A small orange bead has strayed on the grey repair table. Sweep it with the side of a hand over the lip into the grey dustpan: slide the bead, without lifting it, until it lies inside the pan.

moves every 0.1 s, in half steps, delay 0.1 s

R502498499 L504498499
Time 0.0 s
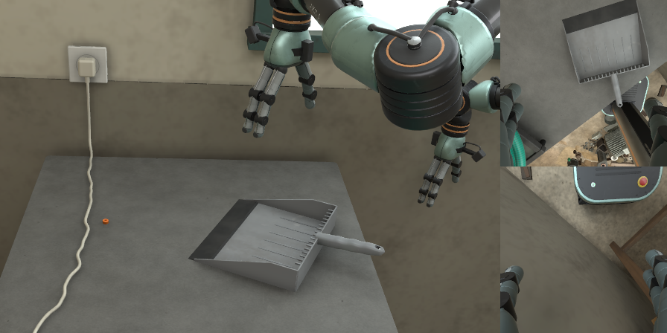C528 R623706615500600500433500426126t500425646i512574647m488574647e679615568 L516619518500600500567500574126t500575645i512426647m488426647e548572447

Lt500492504i500504502m500504502
Lt500462511i500514506m500514506
Lt500430507i500537510m500537510
R502500501 Lt500407490i500558508m500558508
Lt500418476i500547504m500547504
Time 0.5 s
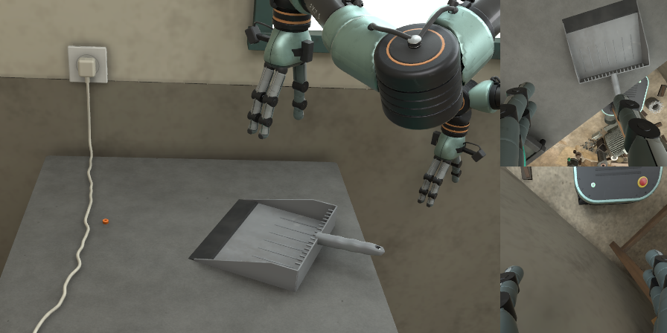C528 R623706615500600500433500426126t500425646i512574647m488574647e679615568 L516619518500600500567500574066t500529657i512446654m488446654e548572447

Li500529500m500529500
Li500511499m500511499
Lt500486490
Lt500486490
R502502499 L502500501t500488491
R502510499e500512500 L502508501t500486489e501516502
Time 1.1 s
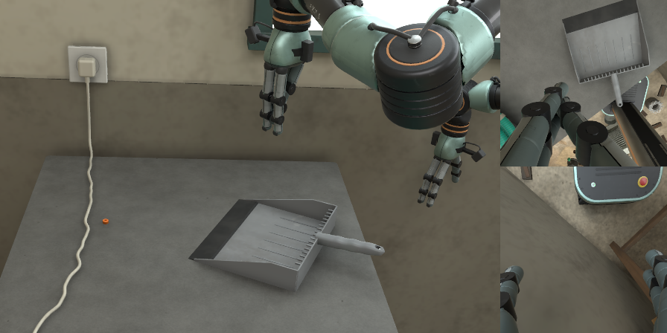C528 R623706615500600500433500426126t500425646i512574647m488574647e679615568 L516619518500600500567500574000t500477643i512475658m488475658e548572447

R502522499e502526499 L502522501t500487489i500509500m500509500e500526500
R502534499e502538499 L504534499t500486488e500536500
R502544499e501542502 L504542499t500484487e502546501
R502554501e497544505 L502552499t500485488i500506500m500506500e505554503
R502548501e499544504 L502548501i500505500m500505500e502550501
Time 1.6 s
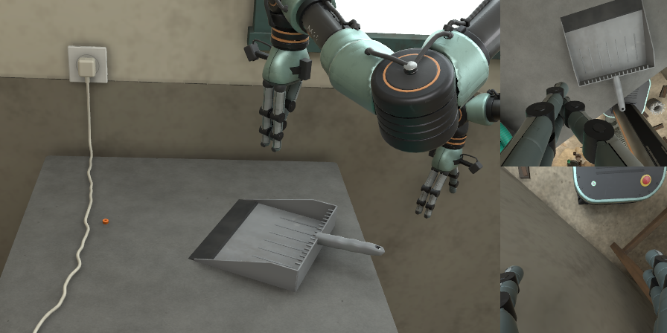C528 R623715615500600500433500426126t500425646i512574647m488574647e679622568 L516628518500600500567500574000t500479643i512474658m488474658e549580447

R502544499e500544500 L504544501t500485487i500507499m500507499e502548501
R502542499e500544500 L504540501t500486488e500544500
R502542499e500542500 L504540499t500486487i500509499m500509499e500544500
R502542499e500542500 L504540499i500512499m500512499e500544500
R502540499e500542500 L502538499t500482483i500513499m500513499e500542500
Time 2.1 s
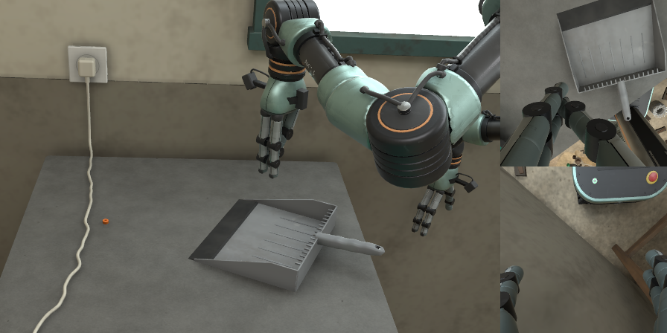C528 R623727615500600500433500426126t500425646i512574647m488574647e679634569 L516640518500600500567500574000t500478642i512474658m488474658e549592447

R502538501e500542500 L502538501t500484485e500542500
R502540501e500542500 L502538501t500486487i500508499m500508499e500542500
R502540499e500542500 L504540501t500484486i500507499m500507499e500542500
R502540499e500542500 L504540499t500484485i500507499m500507499e500542500
R502542499e500544500 L504540499i500507499m500507499e500544500
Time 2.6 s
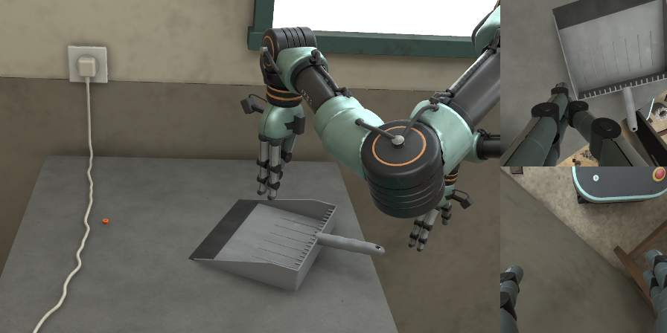C528 R623738615500600500433500426126t500425646i512574647m488574647e679645569 L516651518500600500567500574000t500481643i512476658m488476658e549603447

R502544499e500544500 L502540499t500482484e500546500
R502540499e500542500 L502538499t500483484e500542500
R502538499e500542500 L502538499t500484485e500542500
R502530501e501542498 L504530501i500506500m500506500e496534499
R502518501e503532495 L502516501t500485485i500505500m500505500e495522497
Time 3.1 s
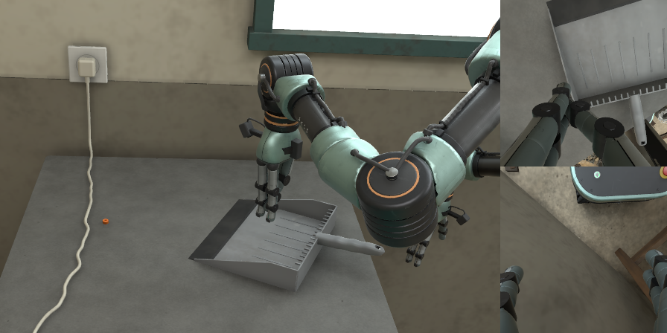C528 R623749615500600500433500426126t500425646i512574647m488574647e679656569 L516662518500600500567500574000t500482642i512478658m488478658e549614447

R502508499 L502506499t500484484
Li500505500m500505500
hold
Lt500485485
Lt500485485i500503500m500503500
L499498502501502502500t500486486i500501500m500501500
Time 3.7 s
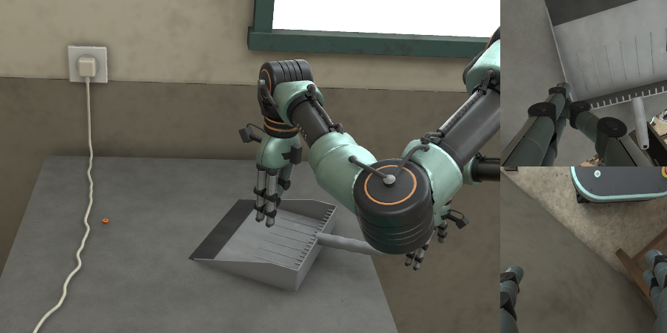C528 R623751615500600500433500426126t500425646i512574647m488574647e679660568 L516664518500600500567500574000t500481640i512477658m488477658e548617447

L482504511502508506500t500486487i500502500m500502500
L462510521501516510500t500484486i500505500m500505500
L444516531500522515500i500504500m500504500
L430518539499528519500t500485487
L422520541498530521500t500486487
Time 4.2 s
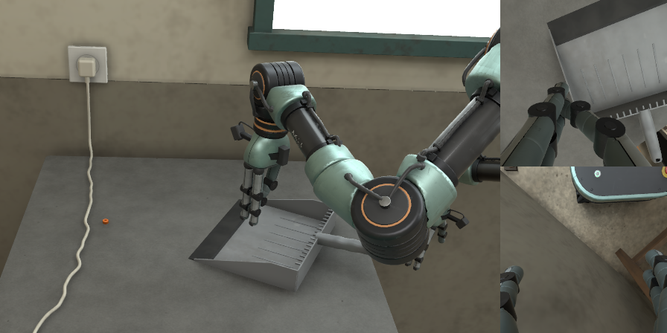C528 R623751615500600500433500426126t500425646i512574647m488574647e679660568 L508666522494600501574504567000t500479639i512475658m488475658e550629456

L422518541498530523500
R502498499 L420518542498532523500t500488489
L418518540496532524500t500487487
L416518541495530524500t500489489
L418518540493530525500t500488488
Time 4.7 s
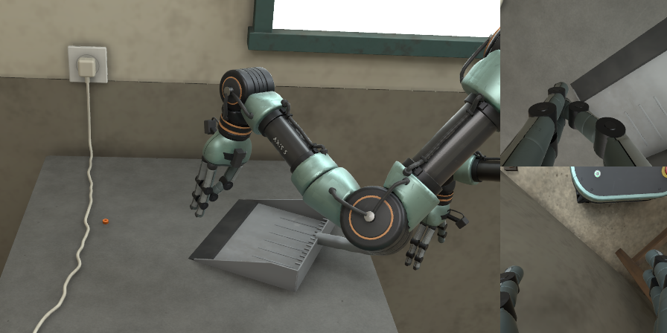C528 R623751615500600500433500426126t500425646i512574647m488574647e679660568 L486671533477597503588519544000t500479639i512474658m488474658e551642477

L418520540493530525500
L418522540493530525500t500485486
L415526539490530524500t500489490
L417530538490528524500t500487489
L415536539489528526500i500504499m500504499
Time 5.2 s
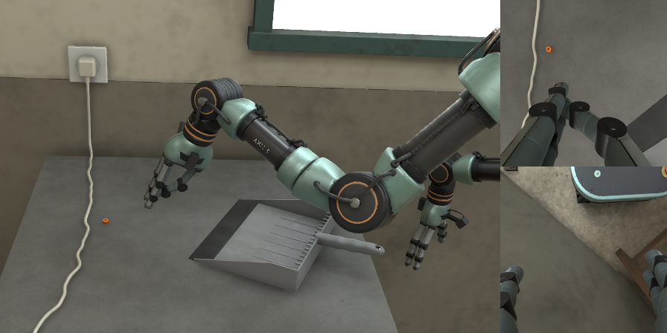C528 R623751615500600500433500426126t500425646i512574647m488574647e679660568 L466677542461592505591537521000t500480639i512475658m488475658e549643495

L419540536489528526500t500489491
L430542531488524524500t500488490i500505499m500505499
L441544525489520520500t500487489i500505498m500505498
L457542518494514514500i500505498m500505498
L474532510498508509500t500487490i500504498m500504498
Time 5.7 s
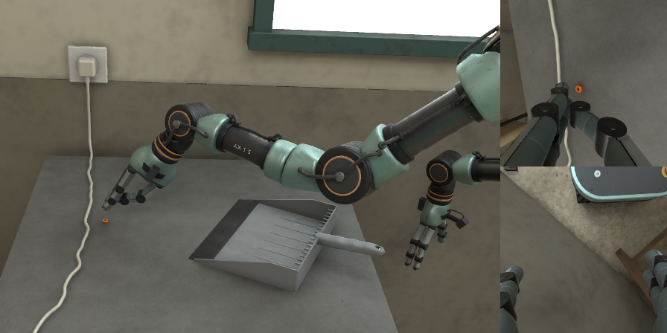C528 R623751615500600500433500426126t500425646i512574647m488574647e679660568 L443689552445583507583556493000t500480640i512476658m488476658e545638509

L488518503t500491492i500508497m500508497
Lt500490492i500512497m500512497
Lt500488490i500508498m500508498
Lt500491493i500506499m500506499
Lt500490491
Lt500492492
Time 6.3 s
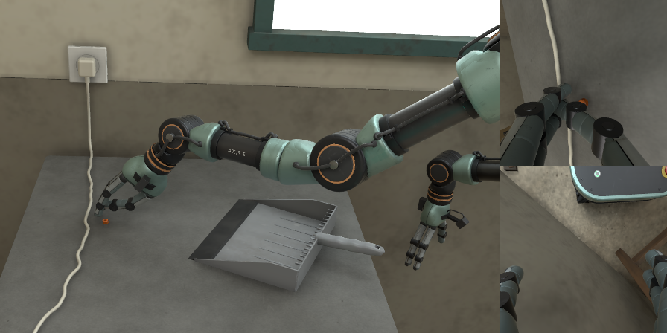C528 R623751615500600500433500426126t500425646i512574647m488574647e679660568 L439694554442581508580559489000t500477638i512478656m488478656e544636513

L502494499t500491491
L504494499t500492492i500507500m500507500
L504494499
Lt500490491
Lt500491492
Lt500490491i500510498m500510498
L496500495t500491492i500506498m500506498
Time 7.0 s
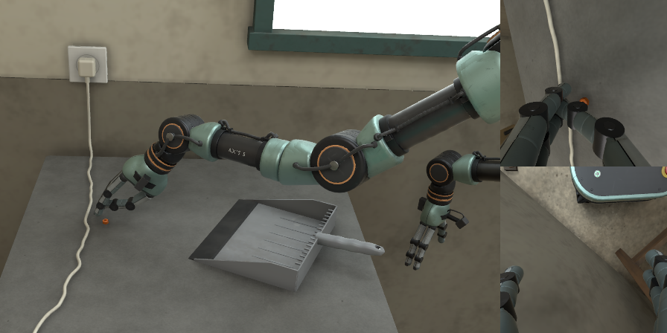C528 R623751615500600500433500426126t500425646i512574647m488574647e679660568 L439693554442581508580559489000t500478639i512478656m488478656e544636512

L487506489498498501500t500489491i500509497m500509497
L482510488t500490492i500505499m500505499
L485514492500498500500t500491493
L496512495t500490491i500506500m500506500
L508510498t500492492
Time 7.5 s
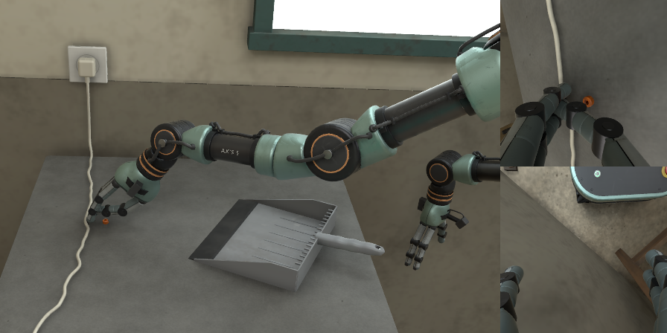C528 R623751615500600500433500426126t500425646i512574647m488574647e679660568 L436696552442581507581559490000t500477638i512478656m488478656e541632514

L516508499t500490491
L521504500t500490492i500508499m500514498
L523504502t500487491i500513498m500510499
L523504502t500486491i500510499
L524504504m500512498
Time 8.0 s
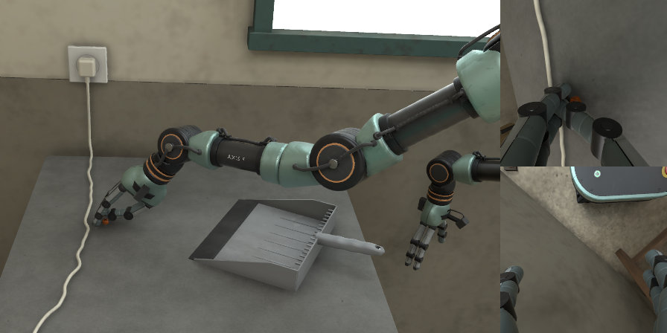C528 R623751615500600500433500426126t500425646i512574647m488574647e679660568 L439698552441581507580559490000t500476639i512477657m488476657e543635513

L524504504t500490492i500513498m500512498
L520502503t500491493i500513497
Lt500488489i500513497m500513497
Lt500491492
Lt500492494i500510498m500513497
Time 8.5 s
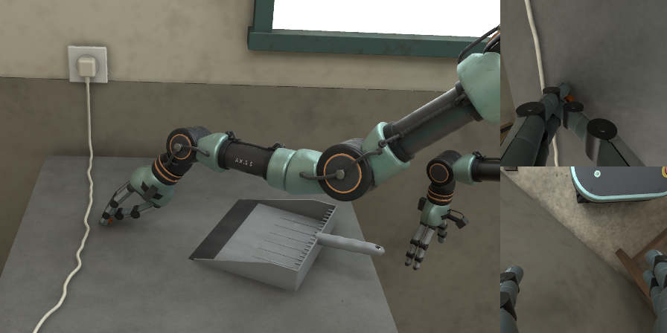C528 R623751615500600500433500426126t500425646i512574647m488574647e679660568 L443698552441581507580559490000t500475639i512476656m488475657e546639511

Lt500493494i500510498m500510498
hold
Li500509499
Lm500509499
Lt500493493
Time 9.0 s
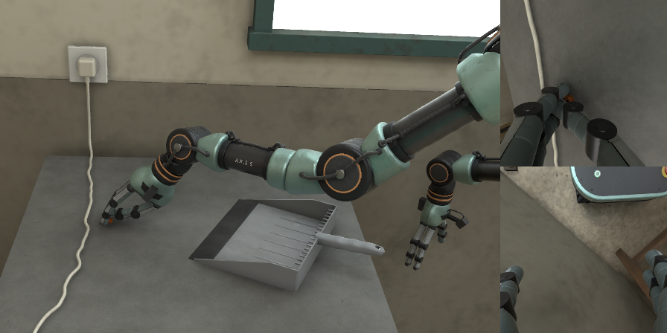C528 R623751615500600500433500426126t500425646i512574647m488574647e679660568 L443699552441581507580559490000t500474639i512475656m488475656e546639511

Lt500494493
Lt500494494
L508500500i500509499
L520498503500502500500
L537498506500506500500i500508498m500508498
